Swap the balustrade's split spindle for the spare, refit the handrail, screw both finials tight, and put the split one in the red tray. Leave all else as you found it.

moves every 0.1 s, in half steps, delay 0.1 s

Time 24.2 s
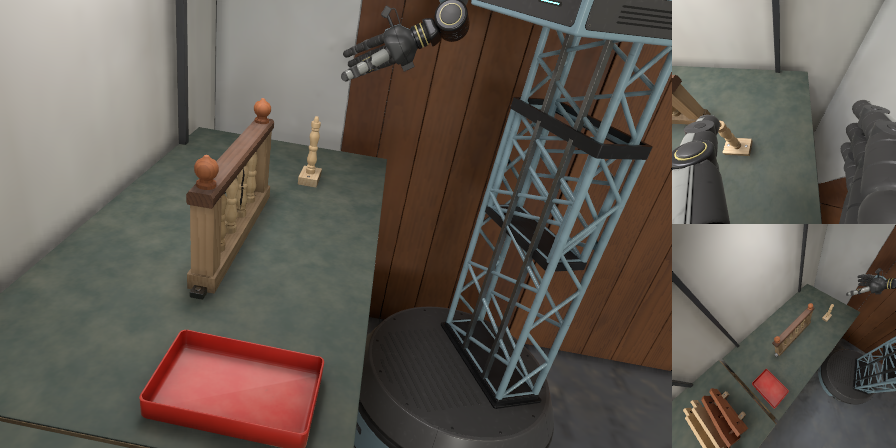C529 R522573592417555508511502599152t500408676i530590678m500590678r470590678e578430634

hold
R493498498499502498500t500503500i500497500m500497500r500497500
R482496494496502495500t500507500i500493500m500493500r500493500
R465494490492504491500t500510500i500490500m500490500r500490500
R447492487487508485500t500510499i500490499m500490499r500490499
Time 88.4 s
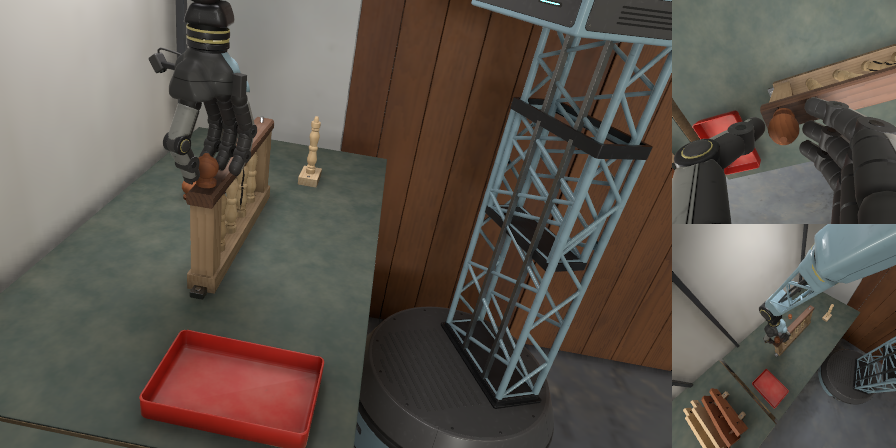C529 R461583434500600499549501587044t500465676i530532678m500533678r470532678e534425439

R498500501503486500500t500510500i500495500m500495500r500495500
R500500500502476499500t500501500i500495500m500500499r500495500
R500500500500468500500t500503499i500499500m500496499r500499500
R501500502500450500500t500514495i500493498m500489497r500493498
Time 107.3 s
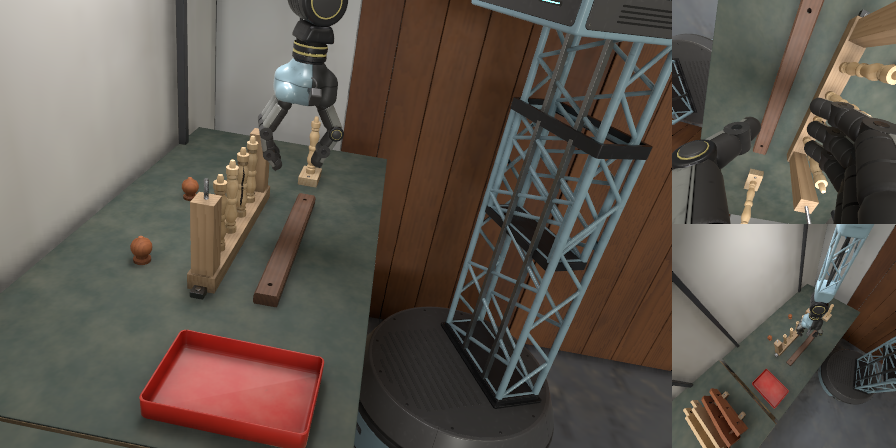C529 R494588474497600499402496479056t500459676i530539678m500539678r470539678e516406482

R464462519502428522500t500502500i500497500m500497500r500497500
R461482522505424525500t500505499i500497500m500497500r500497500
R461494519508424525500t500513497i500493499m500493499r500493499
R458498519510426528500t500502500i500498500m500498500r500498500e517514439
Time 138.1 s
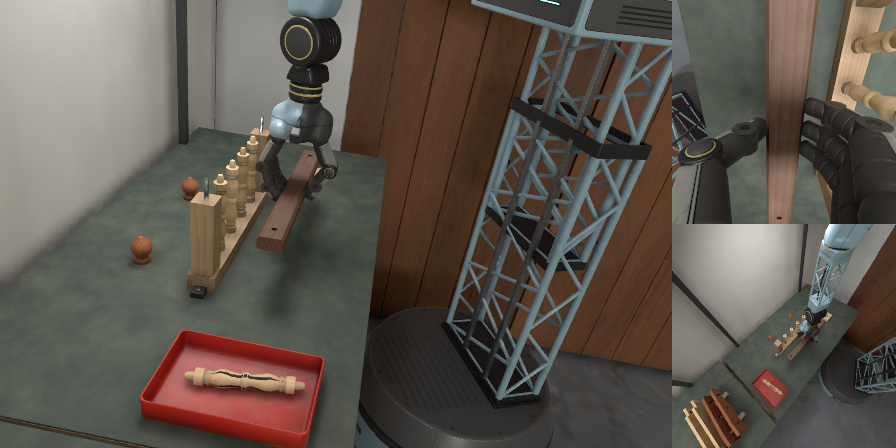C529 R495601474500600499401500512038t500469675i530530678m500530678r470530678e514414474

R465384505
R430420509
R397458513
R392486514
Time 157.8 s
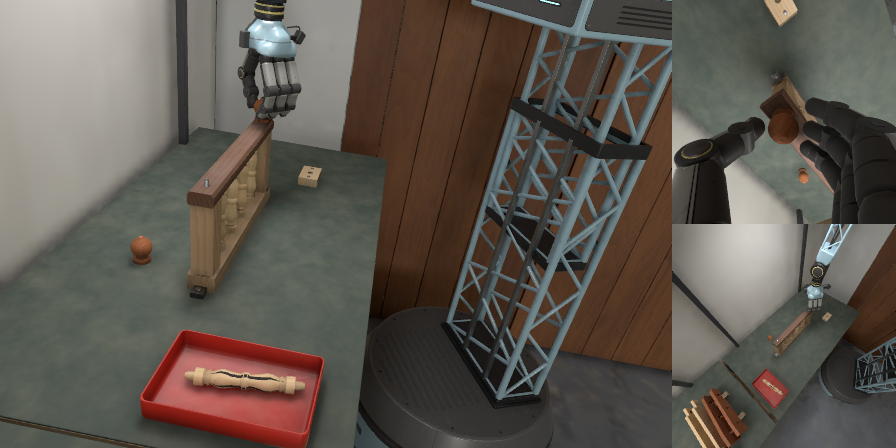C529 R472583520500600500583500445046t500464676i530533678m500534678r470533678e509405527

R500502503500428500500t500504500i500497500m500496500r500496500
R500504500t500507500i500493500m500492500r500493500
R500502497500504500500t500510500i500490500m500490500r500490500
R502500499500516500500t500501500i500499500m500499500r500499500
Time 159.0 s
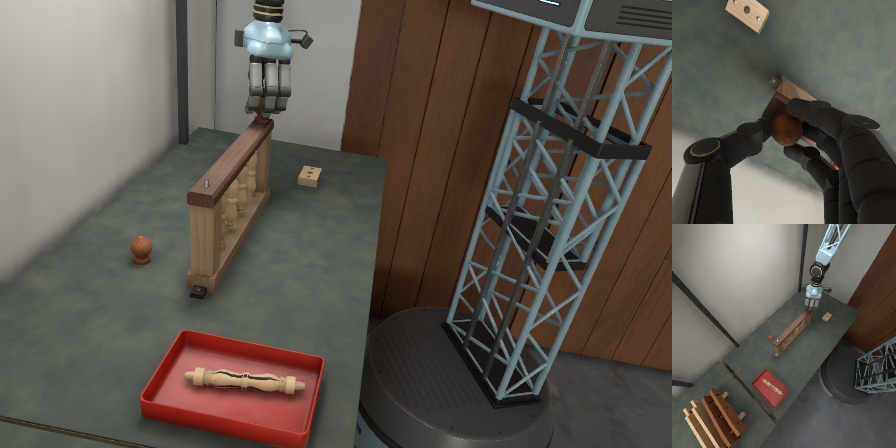C529 R472584522500600499520499402031t500476674i530511673m500530678r470510673e508405520

R502498493500608500500i500499500m500476493r500499500
R502496493500608500500t500525490
R499498493500608500500t500524491m500477494
R499498493500608500500t500523491i500501501r500501501
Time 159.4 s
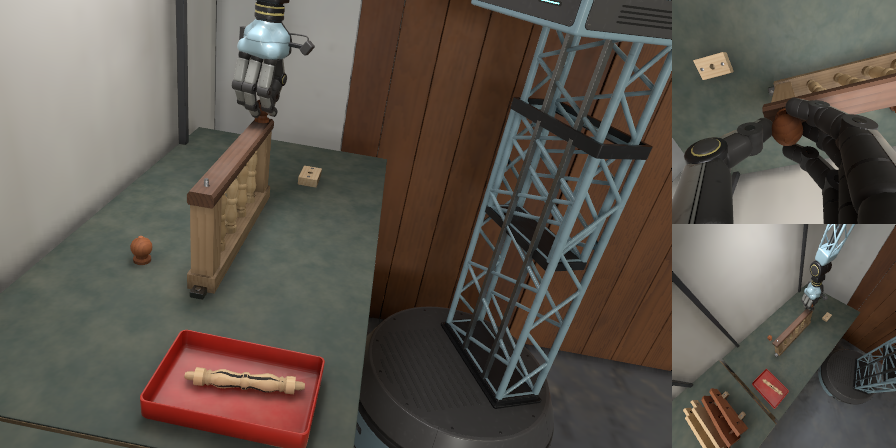C529 R473584521500600499442499419031t500476674i530510673m500530678r470510673e509405512

R498498494500608500500t500521492m500478494e505506434
R496498495500608500500t500520492i500502501r500502501
R495498494502608499500t500518493i500503501m500479494r500502501
R495498497500608500500t500517494i500503501m500481495r500503501
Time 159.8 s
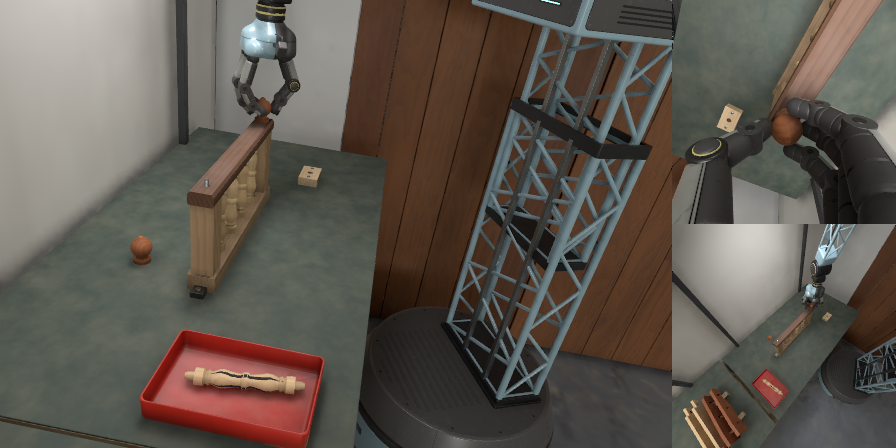C529 R473584521500600499401500486031t500475675i530512674m500530679r470511674e509407499

R495498497501606502500t500515495i500503501r500503501
R494498499500606500500m500482495
R494498499500602500500
R496498501500598500500
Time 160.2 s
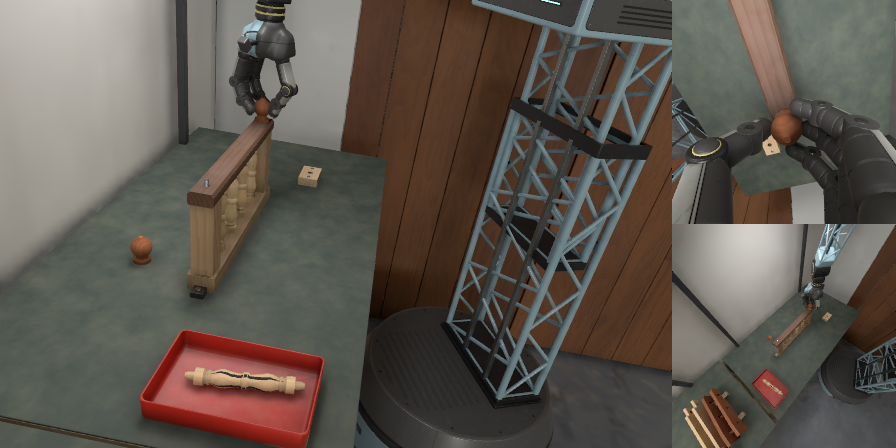C529 R473584520500600499420500561031t500475675i530515675m500529679r470514675e511411487

R496498501501594502500r500501500e508524441
R495498504501592502500
R495498504500590500500
R497498505500588500500e507522455
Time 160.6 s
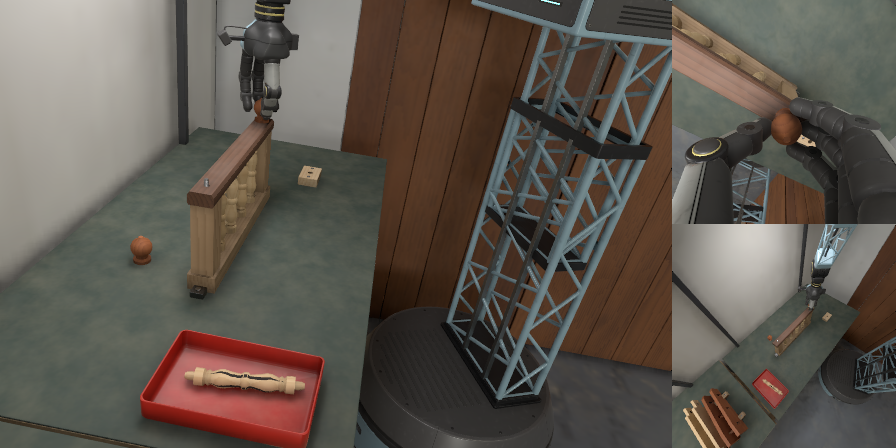C529 R472584520500600500478500597031t500475675i530515675m500529679r470515675e512415476

R498498504501588502500
R498498504501588502500
R499498506500588500500e506520466
R499498506500586500500
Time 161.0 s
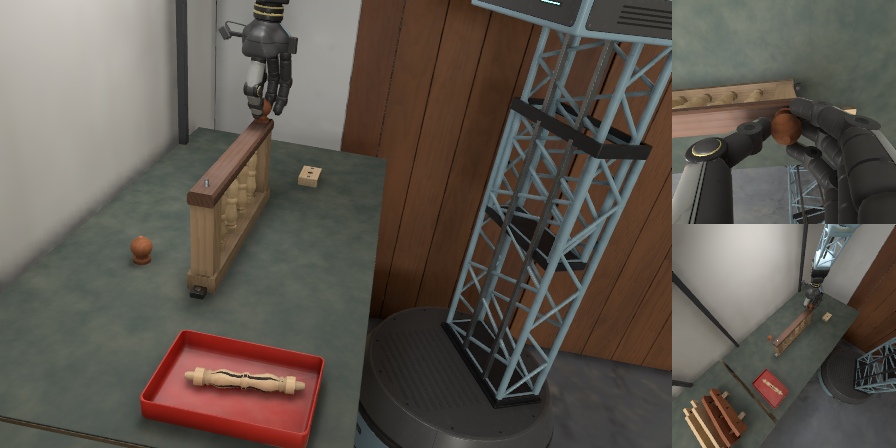C529 R472584520500600500542500591031t500474676i530515675m500529679r470515675e514420468

R502498506500586500500e510528458
R502498506501584502500e510530458
R504498505501574502500t500510497m500490497
R504498505500548500500t500502500m500498500e503510485
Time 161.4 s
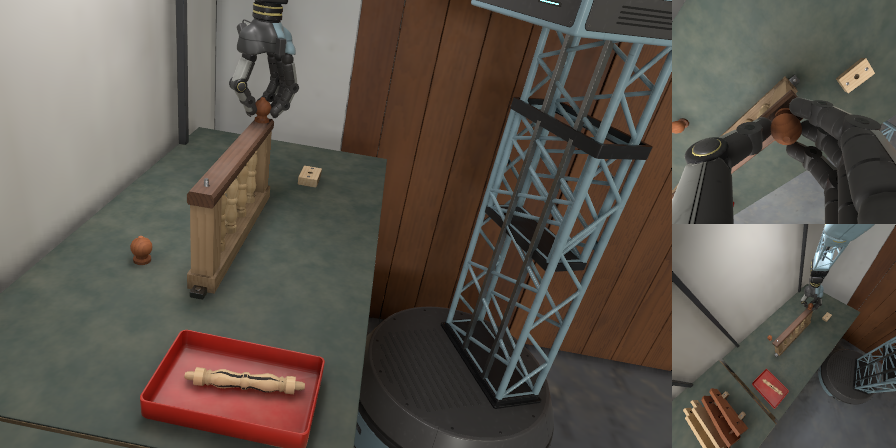C529 R472584520500600500583500556031t500474676i530515675m500529679r470515675e515425461

R504498505500524500500t500499500m500501500
R503498503500510500500i500501500r500501500
Rt500500499i500502500m500501500r500502500
Ri500502500m500502500r500502500
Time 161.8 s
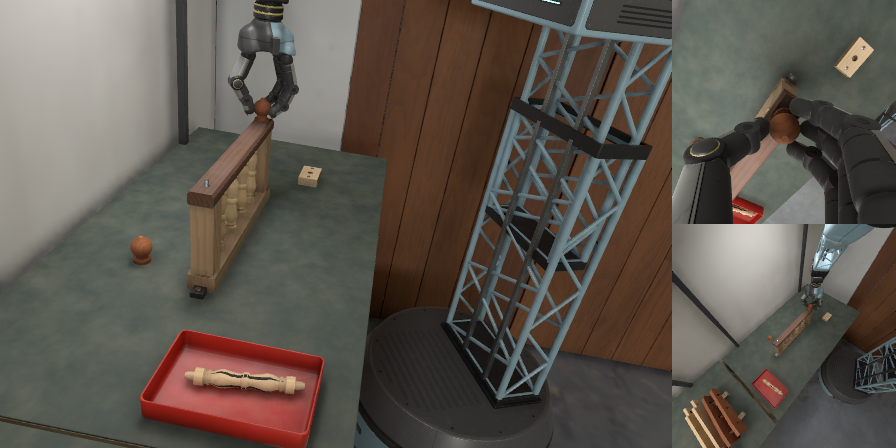C529 R472583520500600500591500541036t500471676i530515675m500530679r470515675e516426459

Rt500498499i500505500m500505500r500505500
Rt500494500i500513502m500507500r500513502
R501500502t500492499i500514502m500505499r500514502
Rt500494500i500511502m500501499r500511502
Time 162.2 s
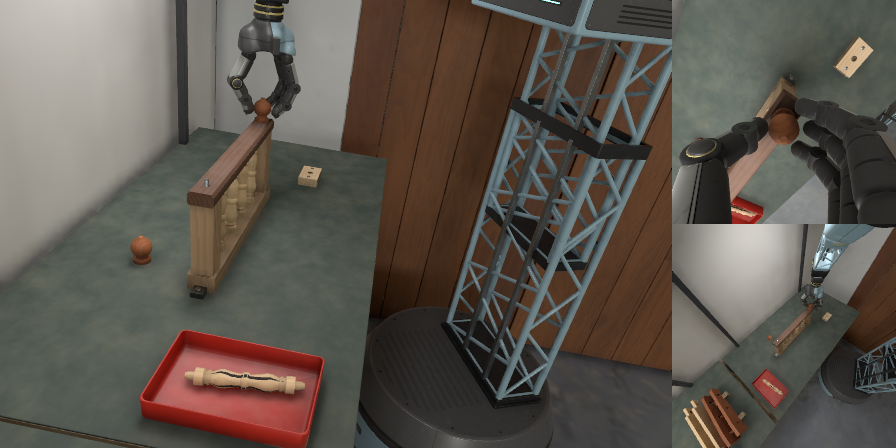C529 R472583521500600500591500541045t500467676i530524676m500535679r470524676e515426460

Rt500498500i500506501r500507501
R500500500500496500500i500503501m500498500
R500500500500476500500i500502501m500498500
R500500500500452500500
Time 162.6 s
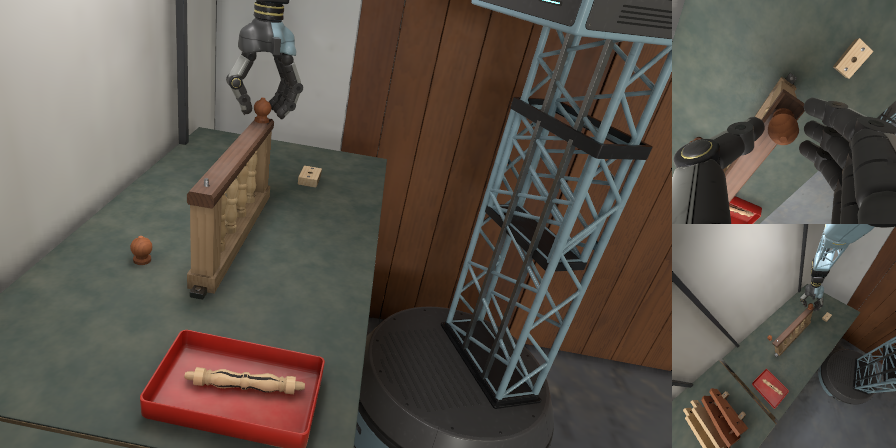C529 R472583521500600500590500544048t500464676i530532678m500535678r470533677e515426460

R500500500500432500500e491466546
R500498500500420500500
R500498500500416500500
R502500499500414500500
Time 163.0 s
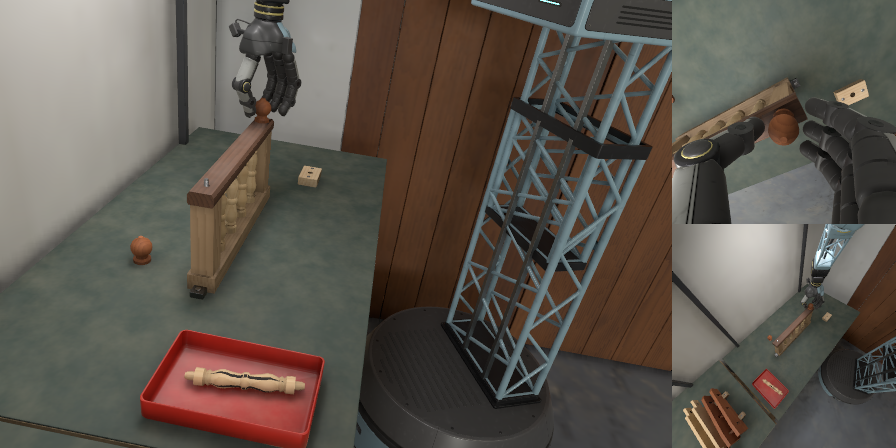C529 R472583521500600500555500584047t500464676i530533678m500534678r470533678e514420468

R500500497500414500500
R501500502502414499500
R500498503502414499500e495482535
R500498500499412498500
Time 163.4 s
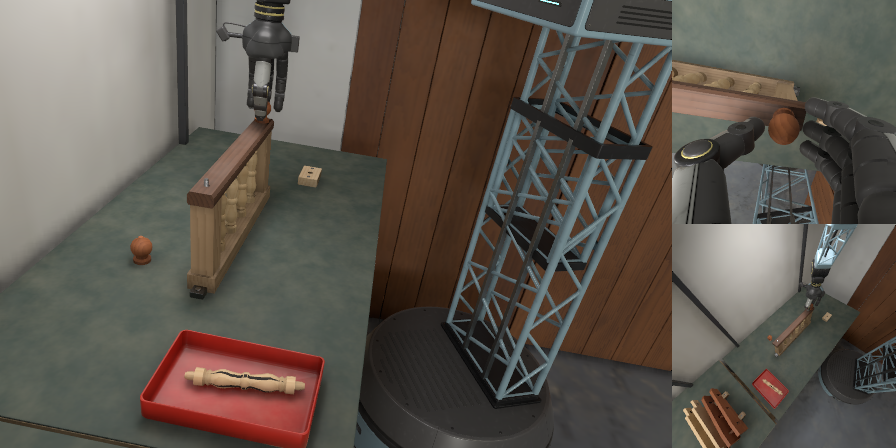C529 R472583521500600501484499599047t500464676i530533678m500534678r470533678e512414478

R500500500499408498500e493482545
R498500501500406500500
R500500500500404500500
R502500499500400500500
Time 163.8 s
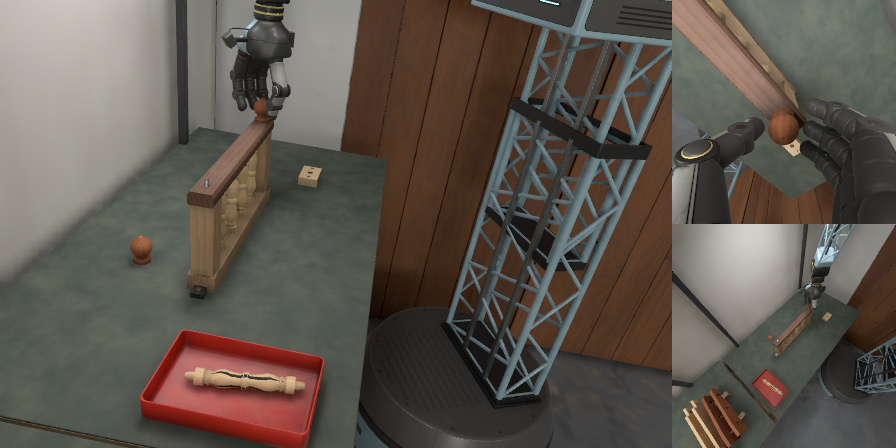C529 R472583520500600500429500571047t500464676i530533678m500534678r470533678e511411486

R501500502500396500500
R501500502500394500500
R500498500502392499500e496490548
R499498498502392499500
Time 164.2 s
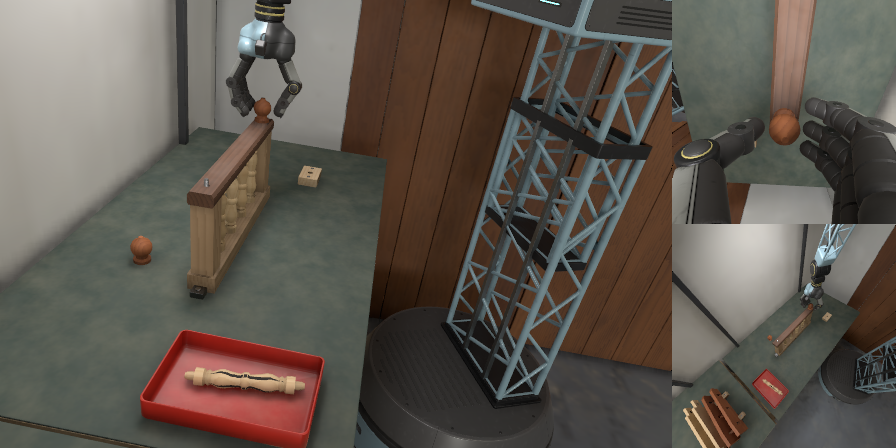C529 R472583521499600500400499498047t500464676i530533678m500534678r470533678e510407500

R499500498500392500500
R500500503500392500500e497494547
R500500503500392500500
R502500499500392500500
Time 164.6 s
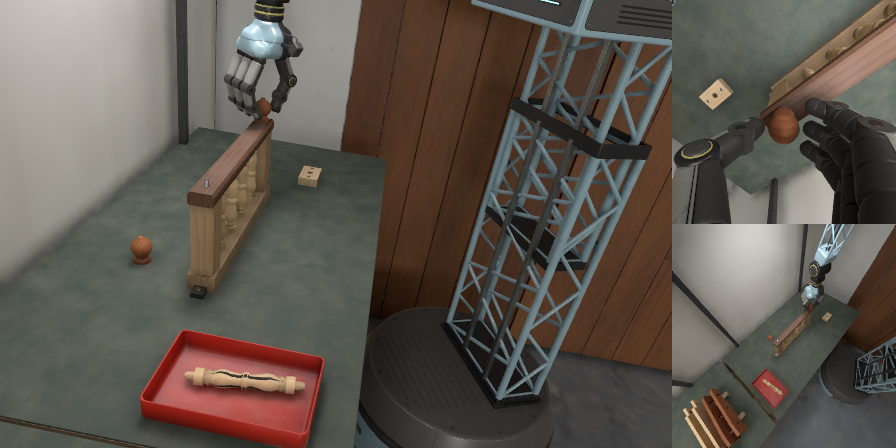C529 R472583521499600500434500425047t500464676i530533678m500534678r470533678e509405509

R500500500502392499500
R500500500502392499500
R500500500500392500500
R500500500500394500500
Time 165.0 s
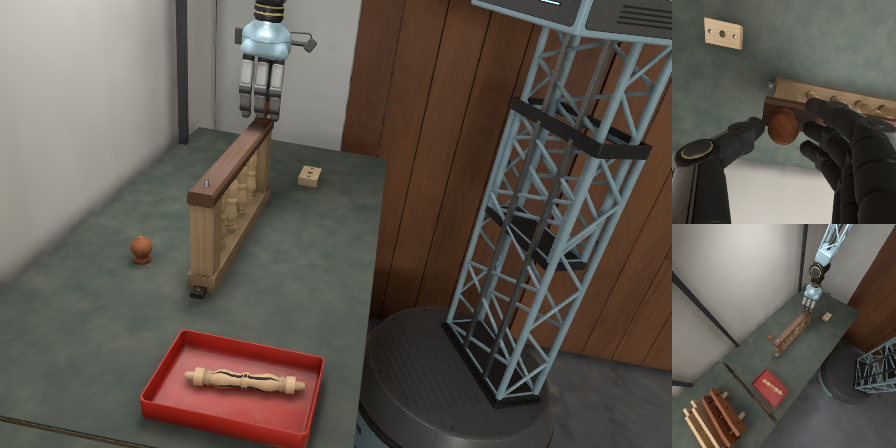C529 R472583520500600500522500402047t500464676i530533678m500534678r470533678e508405521

R501500502500394500500e501500536
R500500500500392500500
R500500497500392500500
R500500500500400500500t500502500i500498500m500498500r500499501
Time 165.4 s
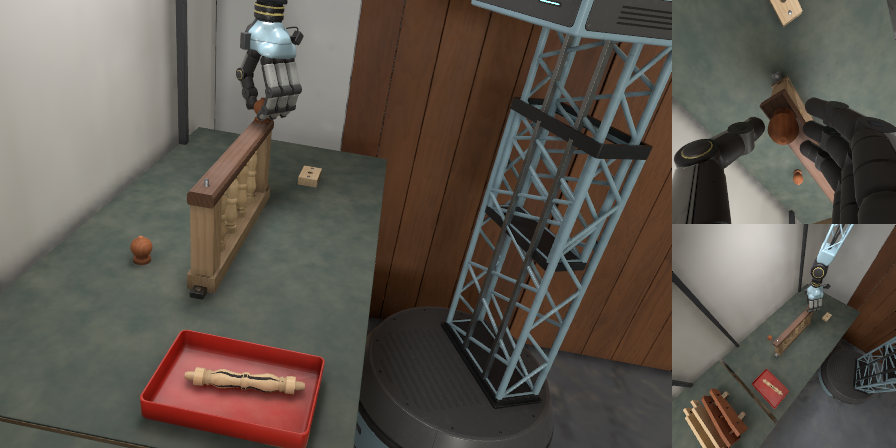C529 R472583520500600500587500450047t500464676i530533678m500534678r470533678e508405530

R501500502500440500500t500505500i500495500m500495500r500496501
R500500500500484500500t500508500i500491500m500492500r500492500
R500500497500508500500t500510500i500495500m500490500r500490500
R502500499500518500500t500505500i500495500m500495500r500494500
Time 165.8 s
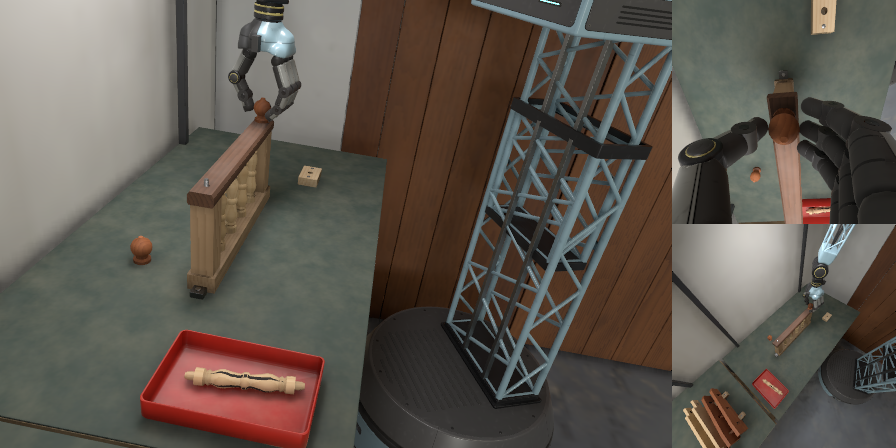C529 R472583520500600500596500472034t500470676i530526678m500528678r470526678e508406533

R501500502500530500500t500501500i500499500m500499500r500499500
R501502502500542500500t500511496i500494498m500494498r500496498
R500500500500568500500t500523491i500489496m500487496r500490496
R500500500500594500500t500531486i500485495m500482494r500486495
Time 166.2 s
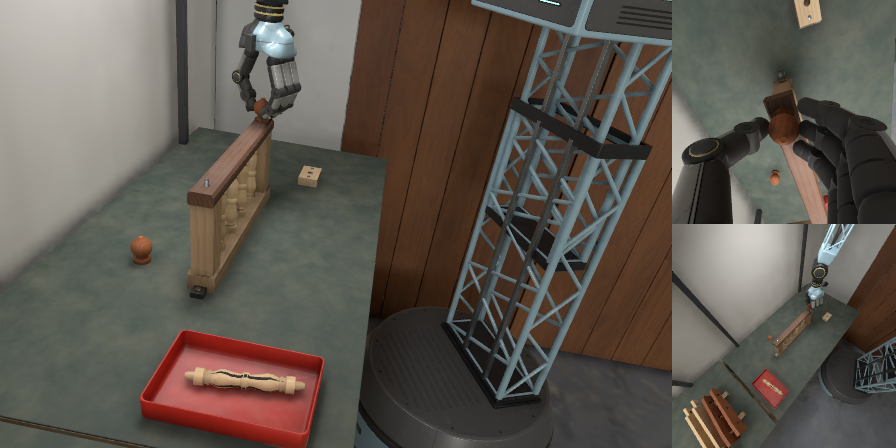C529 R472584521500600500586500449032t500472676i530522677m500527678r470522677e508405531

R502498499500606500500t500529487
R503498497500608500500t500528488i500493498m500479493r500493498e500496453
R503498495500608500500t500526490
R503496495500608500500t500523491i500500501m500478494r500500501
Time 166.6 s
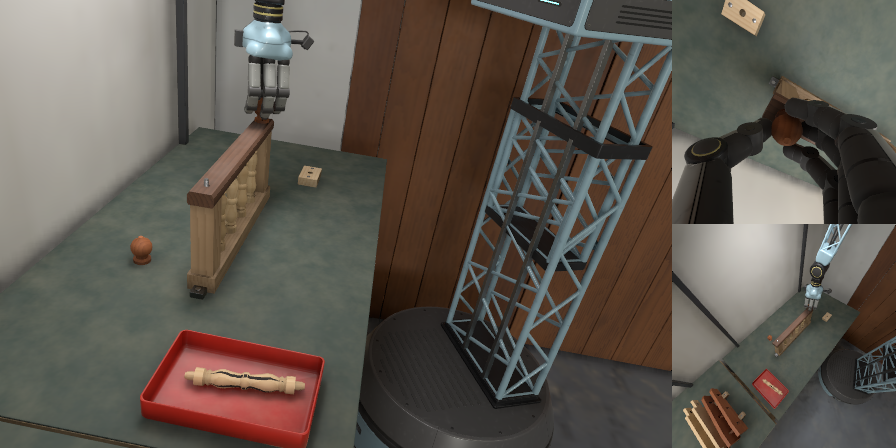C529 R472584521500600500514500401030t500476675i530509673m500529678r470509673e508405521

R502496493500608500500t500520492i500502501m500480494r500502501
R501498494500608500500t500518493i500503501m500483495r500503501e503500448
R499498493501608502500t500515494i500504501m500484496r500504501
R499498493501608502500t500514495i500504501m500483495r500504501
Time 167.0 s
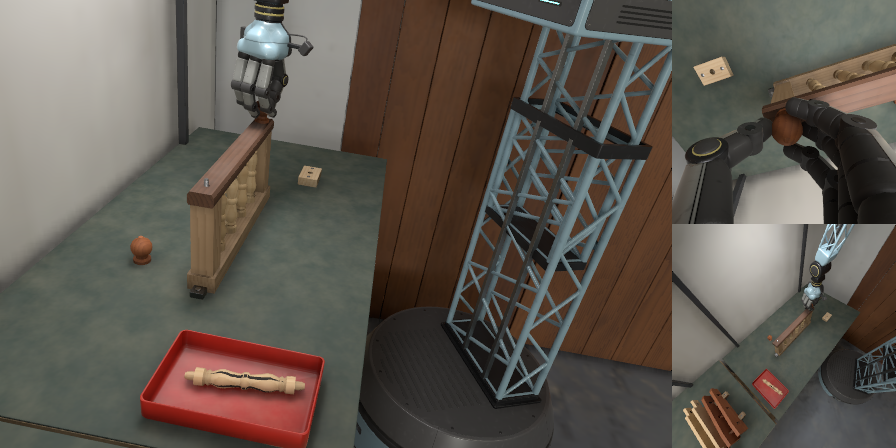C529 R473584521500600500437500422031t500475675i530512674m500529679r470512674e509406512

R498498494500608500500t500513495i500503501r500503501
R496498495500606500500t500515495m500484496
R496498495500606500500t500516494i500500501m500483495
R496498498500608500500e506512438
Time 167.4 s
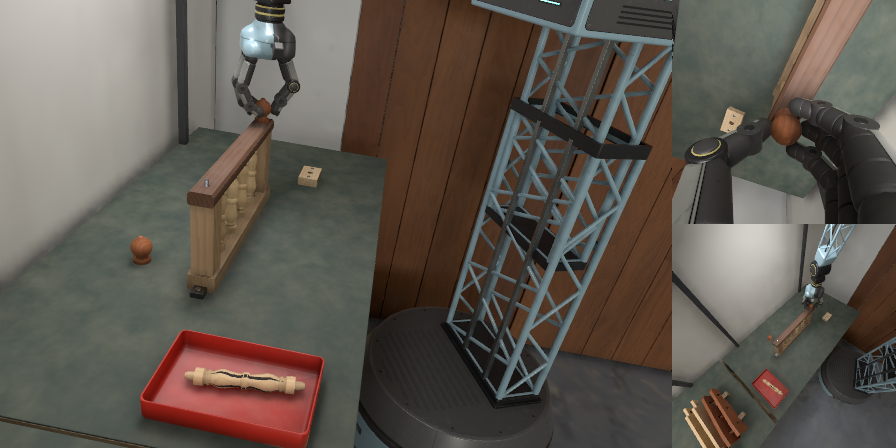C529 R473584521500600500400500492031t500475675i530514675m500529679r470514675e509407501

R496498498500608500500
R496496498501608502500
R496498501501604502500e507518437
R496498501501600502500
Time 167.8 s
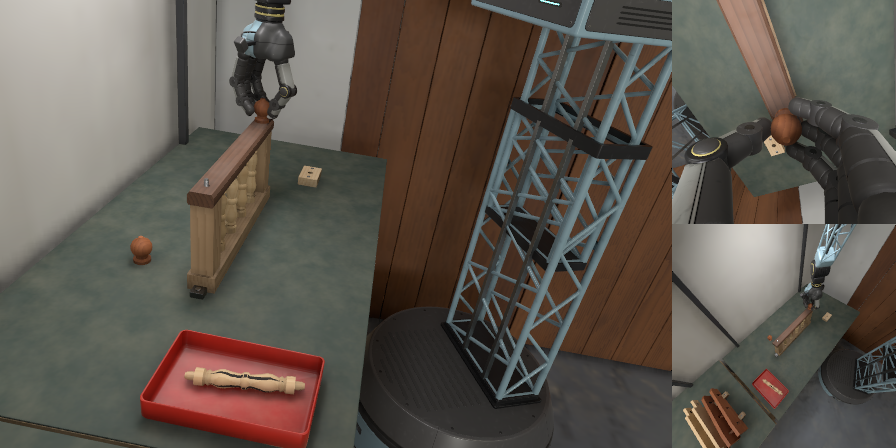C529 R473584520500600500425500567031t500475675i530514676m500529679r470514675e511411488

R497496503498596501500t500515495m500484496
R497496503498592501500e507520450
R498498504500590500500
R498498504501590502500
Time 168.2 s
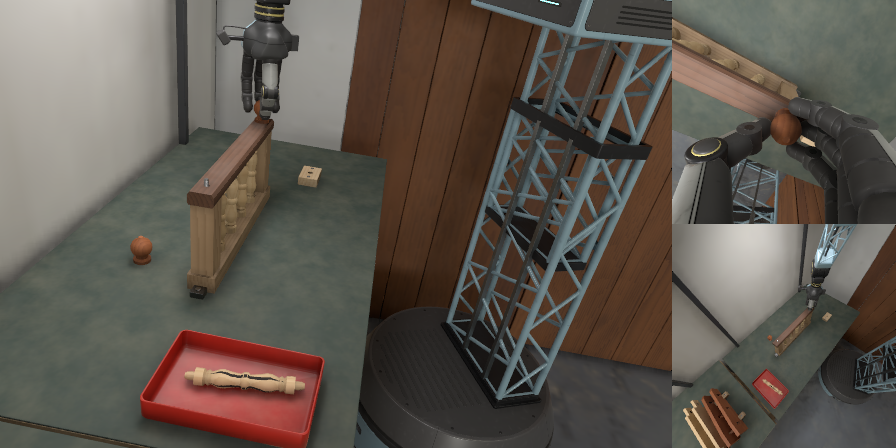C529 R472584520500600499478501598031t500474676i530514676m500528679r470514675e512414480

R498498504501590502500t500514495i500501500
R499496506500588500500m500485496r500501501
R501498504500586500500t500513496e506522461
R501498504500586500500i500501500
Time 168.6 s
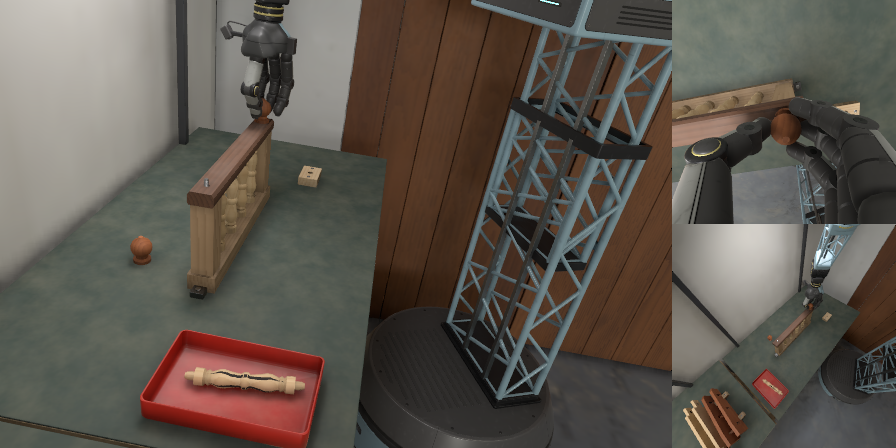C529 R472584520500600500550500586031t500474676i530514676m500528679r470515676e513420469

R501496504500586500500e508526460
R503498503500580500500t500510497m500489497e510528458
R503498503500558500500t500504499m500496499
R503498503500534500500t500500499m500501500
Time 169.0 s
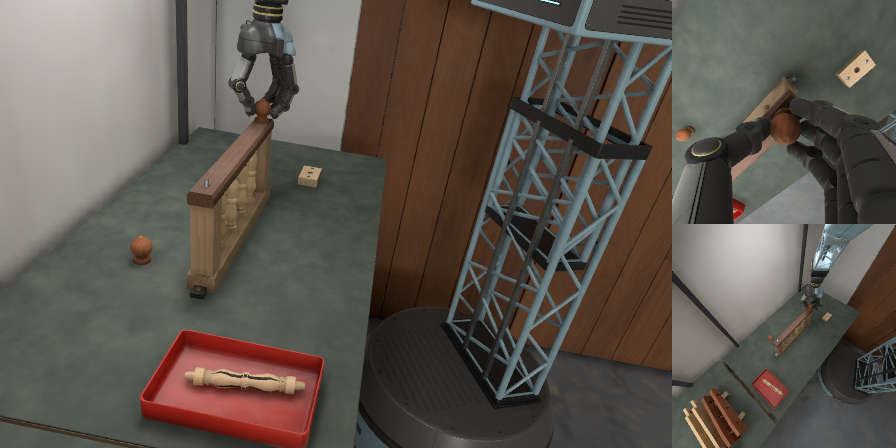C529 R472584520500600500587500550031t500474676i530515676m500528679r470516676e515424463

Rt500499500r500501500
R503498503500504500500i500501500m500501500r500502500
Ri500502500m500501500
Rt500499499i500503500m500503500r500503500
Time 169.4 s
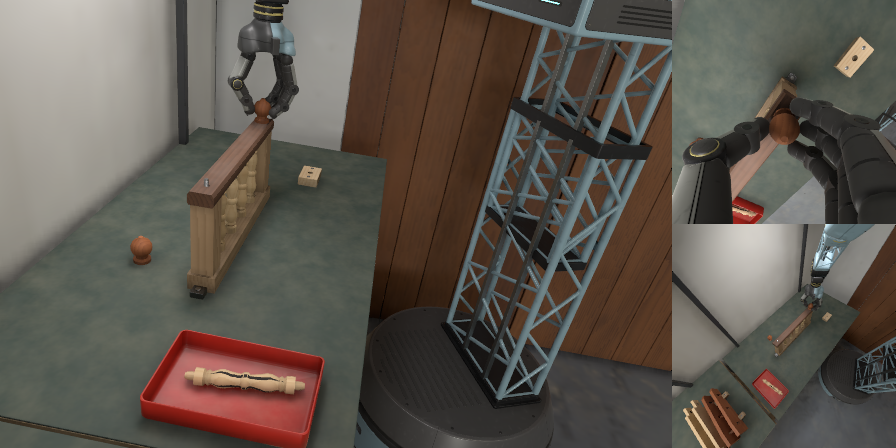C529 R472584520500600500591500540035t500471676i530516676m500530679r470517676e515425462

Rt500495499i500509501m500506500r500509501
Rt500491499i500515501m500507499r500514501
Ri500513502m500504499r500512502
Rt500497500i500509501m500500499r500508501
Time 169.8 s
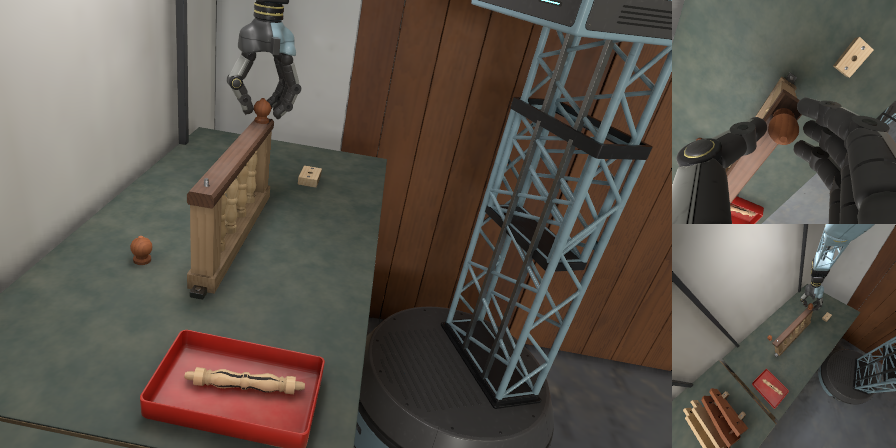C529 R472584521500600500591500540049t500464676i530529677m500536678r470529677e515425462

Rm500498500r500504501
R500500500500486500500e502500496
R500500500500462500500t500501500
R502500499500440500500m500499500r500501500e492472538
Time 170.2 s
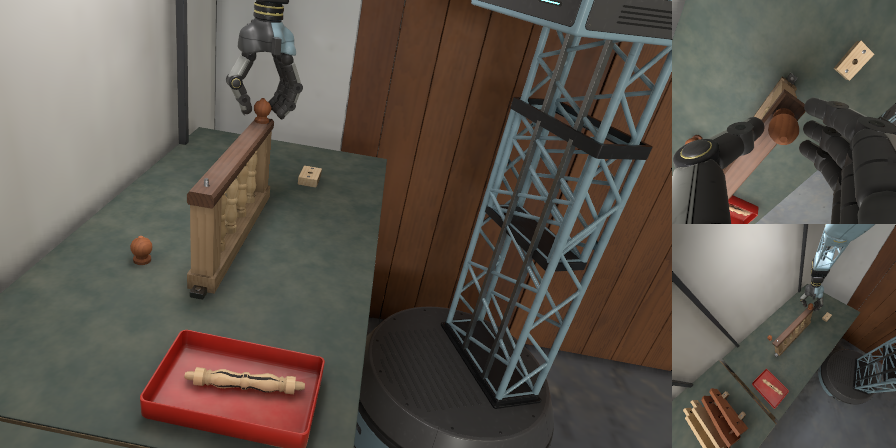C529 R472584521500600500588500548047t500463676i530533678m500534678r470533678e515425461

R500500500500426500500e489460556
R500498503500420500500
R500498500500416500500
R500498497500414500500
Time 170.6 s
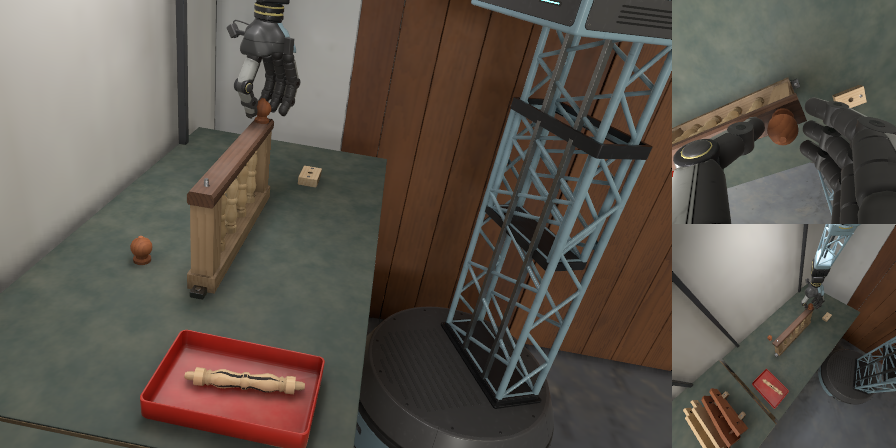C529 R472583520500600500541500591047t500464676i530533678m500534678r470533678e513417473

R500500500500412500500
R500500503500410500500e495482538
R500500500500410500500
R502500499502408499500
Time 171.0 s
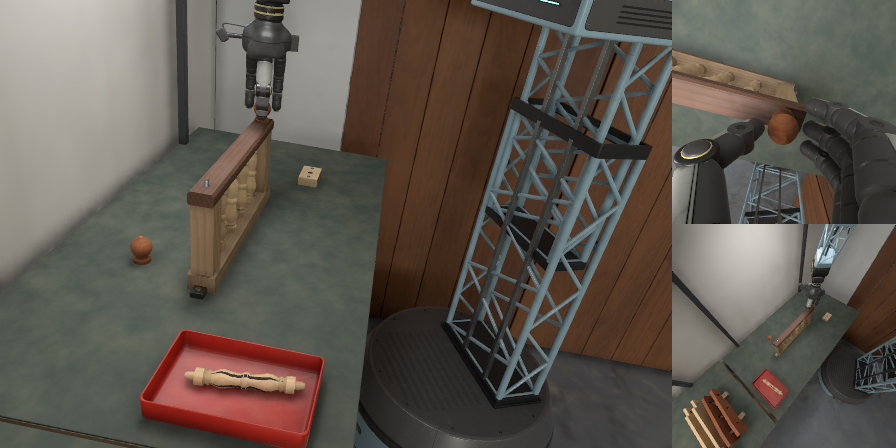C529 R472584520500600500474500597047t500464676i530533678m500534678r470533678e511413482

R498498501502406499500
R498500501500402500500
R500500500500398500500
R501498502500396500500
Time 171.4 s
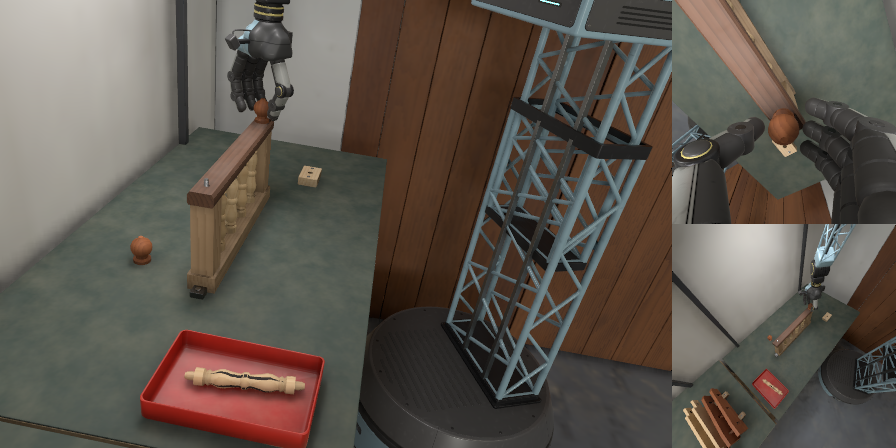C529 R472584521499600500415499553047t500464676i530533678m500534678r470533678e510409494

R502500499499394498500e494488552
R500500500499392498500
R500500500500392500500
R500500500500392500500
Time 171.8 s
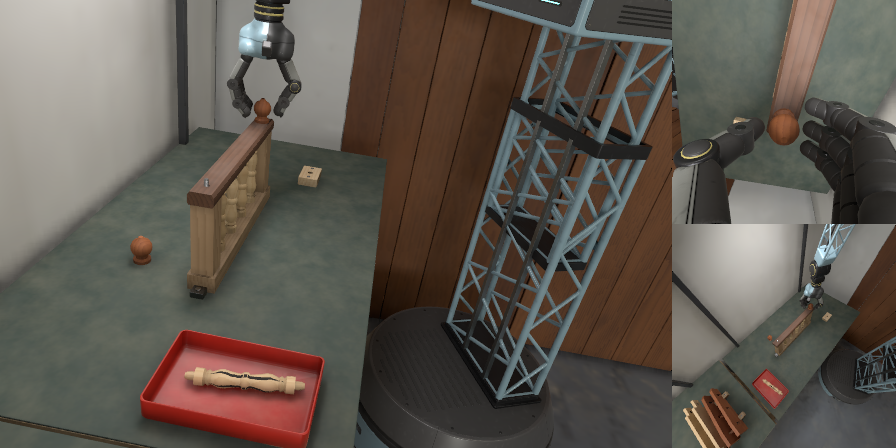C529 R472584520500600500401500484047t500464676i530533678m500534678r470533678e509407502

R500500500500392500500
R500500500502392499500
R500500500502392499500
R500500500500392500500
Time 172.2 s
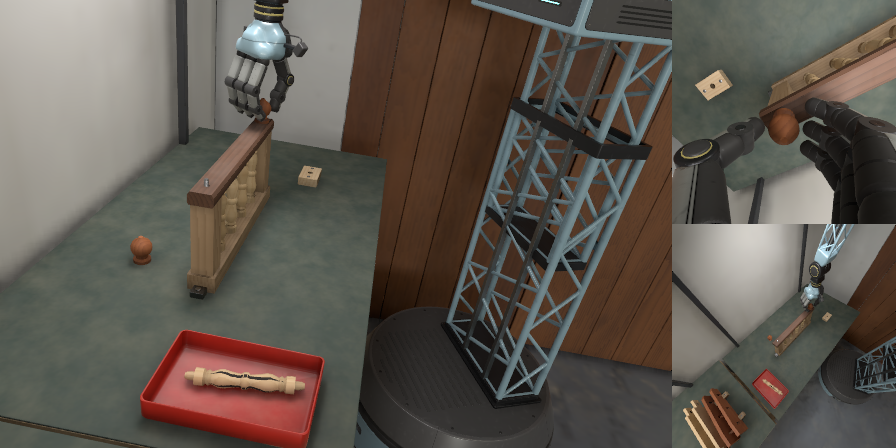C529 R472584520500600500455500411047t500464676i530533678m500534678r470533678e508405515

R500500500500392500500
R500500500500392500500
R502500499500392500500e501500536
R502500499500392500500
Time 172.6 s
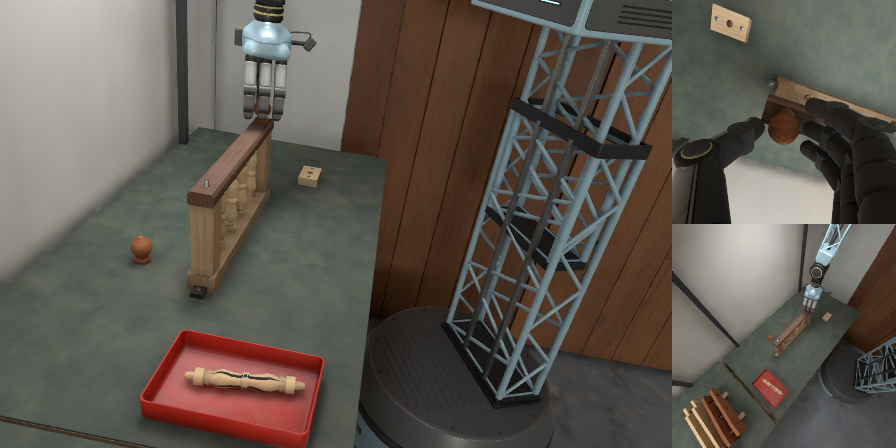C529 R472584520500600500536500407047t500464676i530533678m500534678r470533678e508405524

R500498500500392500500
R500498500500392500500
R500500500500394500500m500499500r500499500
R500502500500428500500t500504501i500497501m500495500r500496500
